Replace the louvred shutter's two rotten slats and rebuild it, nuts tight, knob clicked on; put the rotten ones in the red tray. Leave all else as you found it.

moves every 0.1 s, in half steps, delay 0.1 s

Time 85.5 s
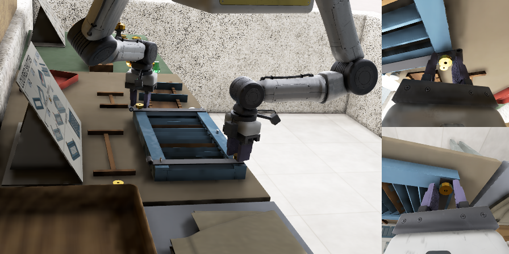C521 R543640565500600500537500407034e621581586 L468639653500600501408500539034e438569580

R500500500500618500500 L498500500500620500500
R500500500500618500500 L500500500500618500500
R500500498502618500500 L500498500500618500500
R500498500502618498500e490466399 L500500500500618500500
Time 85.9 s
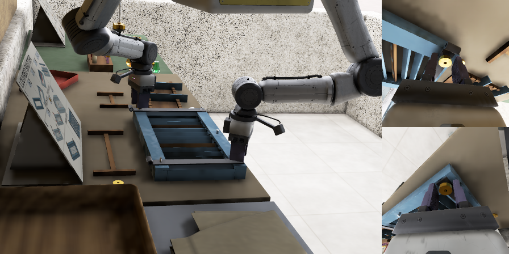C521 R543640565500600499455499411034e623575565 L468639652500600500468500595034e434564584

R498498498500618498500 L500500500500618500500
R498500500500618500500 L500500502500620500500
R500500500500618500500 L500500500500620500500
R500500500502610500487e458456407 L500500500500610500488
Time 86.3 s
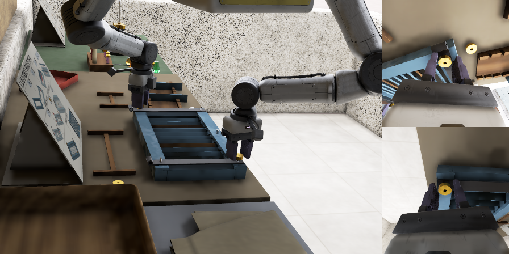C521 R543640565500600499407500464034e619569549 L468639653500600500540500591034e432560587

R500500500502572500500 L500498500500572500500
L500498500500530500500
R502500502500504500500
hold
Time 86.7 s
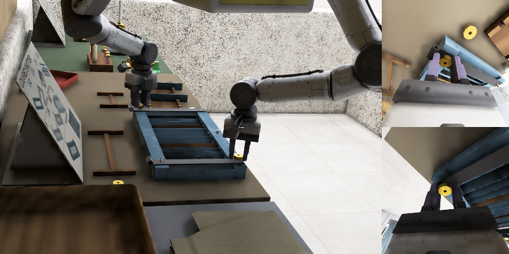C521 R543640565500600500401500516025e614563536 L468639652500600500581500558025e431557589

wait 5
R498498502
hold
hold
R498498502500452500500 L502500502500452500500e502504498
R498498502500406500500 L502500502500406500500
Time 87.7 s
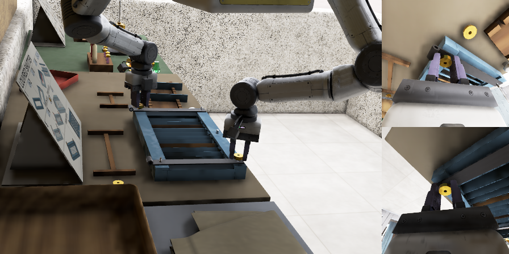C521 R543640565500600500401500515024e615565539 L468639652500600500580500560025e431557589

R499498504500382500500 L502500502500382500500
R499498504500380502500 L500500500500380500500
R497498504500380502500e526542613 L500500500500380500500
R497498504502380502500 L502500502500382500500
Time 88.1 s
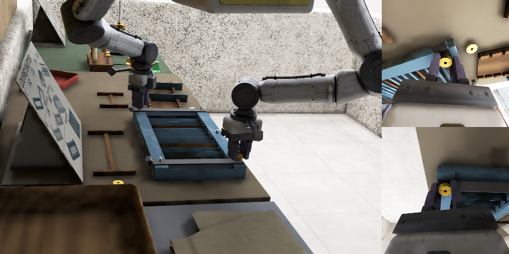C521 R543640565500600500416500446024e621571554 L468639652500600500521500598025e432561586

R498498502502380502500 L502500502500382500500
R498498502500380500500 L502500500500380498500
R498498502500380500500 L500500500500380498500
R498498502500380502500 L500500500500382500500e519522483
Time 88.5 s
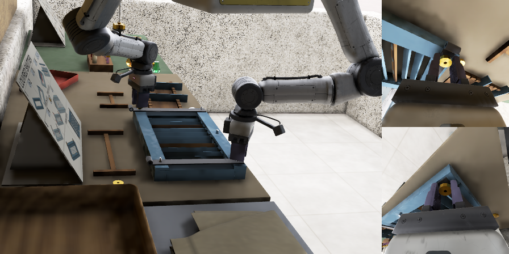C521 R543640565500600500484500401024e623579576 L468639652500600500441500580025e436567582

R498498502500378502500 L502500500500382500500
R498498502500378502500 L502500500500380500500
R498498502500380500500 L502500500500380500500
R498498502500380500500 L500500500500382498500
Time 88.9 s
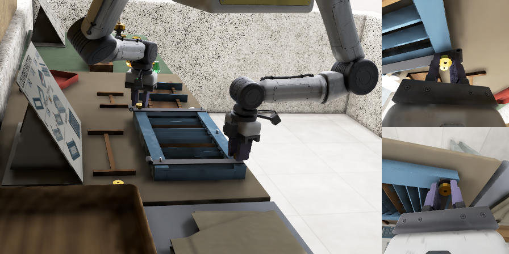C521 R543640565500600500564500423024e619583594 L468639652500600500400500509025e441572578

R498498502500380502500e455510589 L500500500500382498500e529522485
R498498502500380502500 L500500500500380500500
R498498502500380500500 L502500500500380500500
R498498502500378502500 L502500500500380500500
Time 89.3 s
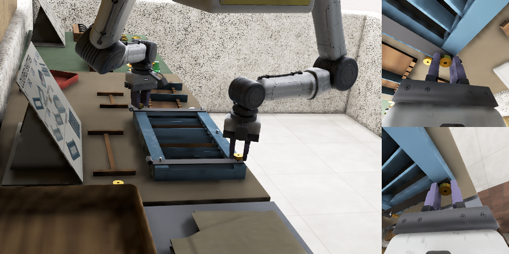C521 R543640565500600500600500496024e610585611 L468639652500600500427500432025e447576575

R498498502500380502500 L500500500500382498500
R498498502500380500500 L500500500500382498500e541518489
R498498502500380500500 L500500500500382500500
R498498502500378502500 L500500500500380500500
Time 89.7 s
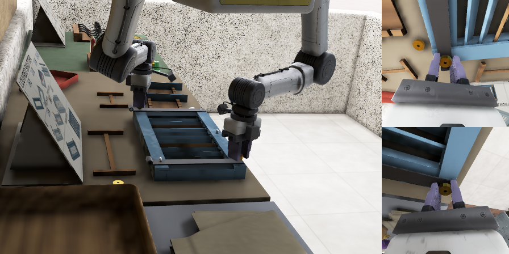C521 R543640565501600500569500572024e597585625 L468639652500600500503500400025e456581573

R498498502500378502500 L500500500500380500500
R498498502500380500500 L500500500500380500500e549508497
R498498502500380500500 L500500500500382500500
R498498502500388500510 L500500500500390500509
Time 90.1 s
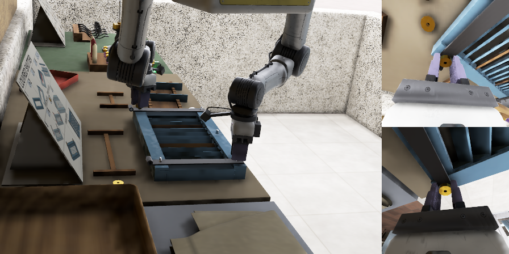C521 R543639565500600500492500600024e580582637 L468639652500600500577500436025e466583571

R500498502500426500509 L500500500500428500500
R500498502500470500500
R500498502500494500500 L500500500500496500500
hold
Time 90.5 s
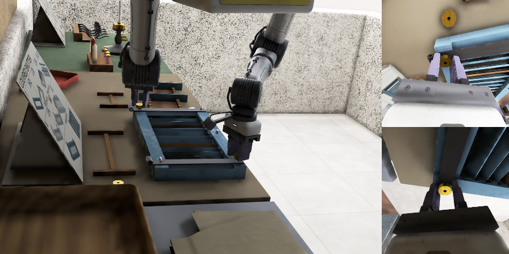C521 R543639565500600500442500582033e567579642 L468639653500600500599500484026e473584572

hold
R500500500500508500500 L500500500500508500500
R498500500500548500500 L500500500500548500500e474500499
R500500500500590500500 L500500500500592500500
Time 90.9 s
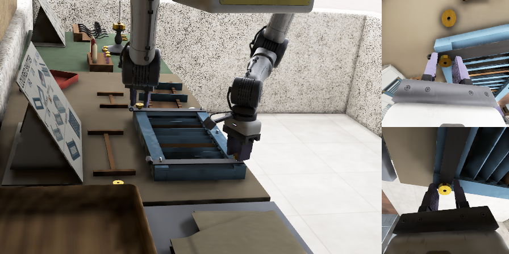C521 R543639565500600500443500582033e567579642 L468639652500600500598500482034e473584571

R502500498500614500500 L500500500500614500500
R502500498500620500500 L502500500500620500500e445490502
R500500500500622500500 L500500502500620500500
R500500500500620500500 L498500500500620500500
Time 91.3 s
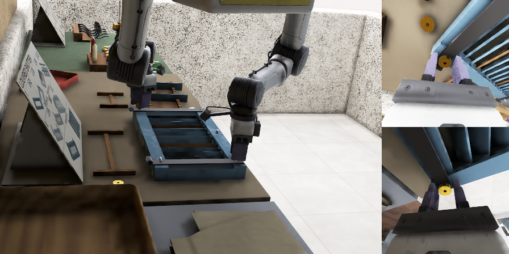C521 R543639565501600500512500599033e584583635 L468639653500600500561500421034e464583572

R500500500502620500500 L500500500500620498500
R500500500502620500500 L500500500500620498500e449482511
R500500500502620500500 L500500500500622500500
R500500500500620500500 L498500502500622500500
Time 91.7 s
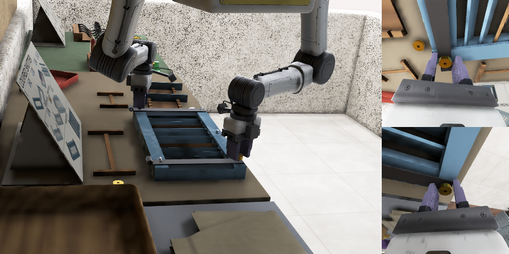C521 R543639565501600500583500556033e600585623 L468639652500600500481500402034e454580573

R500500500500620500500 L500500500500620500500
R500500500502620500500 L500500500500620500500
R498500500502620500500 L500500500500620500500
R500500498500620500500 L500500500500620500500e463472522
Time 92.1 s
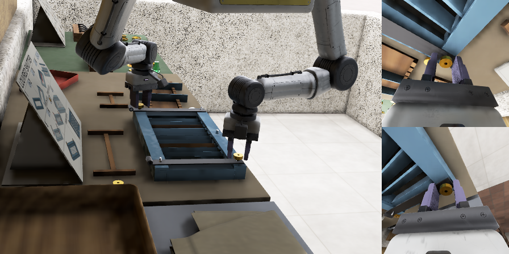C521 R543639566501600500596499474033e612584608 L468639652500600500413500451034e445575576

R500500500500620500500 L500500500500620500500
R500500500502620500500 L498498500500620500500
R500500500502620500500 L500498500500620500500
R500500498502620500500 L500500500500620500500
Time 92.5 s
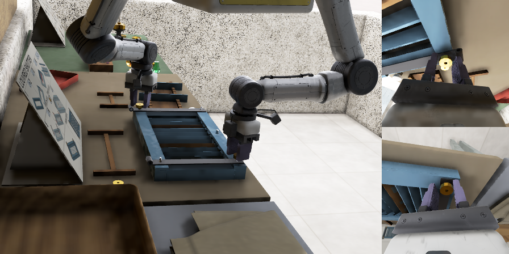C521 R543639565500600499543499410033e620582590 L468639652500600500406500533034e439570579

R500500500500620500500 L500500502500620500500
R498500500500618500500 L500500502500620502500
R500500500502618500500 L500500500500620502500
R500500500502612500488 L500500500500612500488
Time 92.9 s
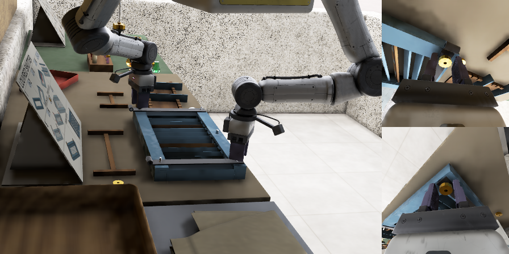C521 R543639565500600499460499408033e623577570 L468639653500600500463500593034e435565583

R500500498500572500500 L500500498500572500500
R500498500500528500500 L500500500500530500500e494488509
hold
hold
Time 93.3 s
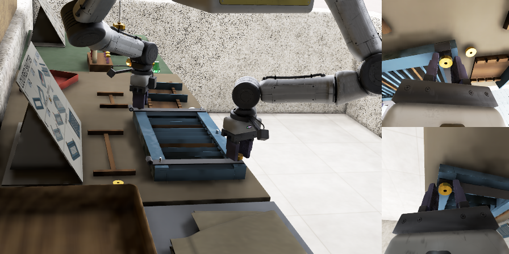C521 R543639565500600500419500442031e621572556 L468639652500600500516500599025e433561586

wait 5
R500502500
hold
R500502498
hold
hold
R500502498500452500500e507518548 L500498502500452500500
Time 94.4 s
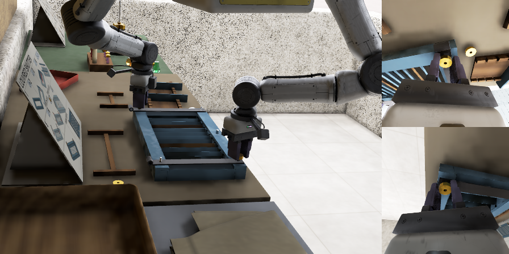C521 R543639565500600500419500442025e621572556 L468639652500600500516500599025e432561586

R500502498500406500500 L500498502500404500500
R500502500500380500500 L500498502500380500500
R500502500500380500500 L500498502500380498500
R500502500500378500500 L500498502500380498500
